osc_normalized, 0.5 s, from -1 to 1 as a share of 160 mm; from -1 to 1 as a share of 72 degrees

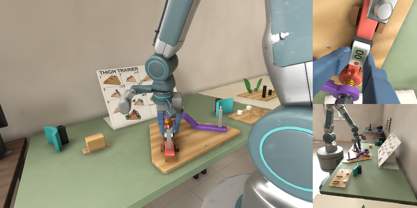R 404 104 54, 29 -7 -95, 30 95 2, 28. Base. Camera -110 261 321, 93 -24 -29, -27 -96 -7

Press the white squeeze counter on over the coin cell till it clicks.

[0.000, -0.001, -0.003, 0.002, 0.001, -0.003, 0.10, 0.000, 0.000, 0.000]
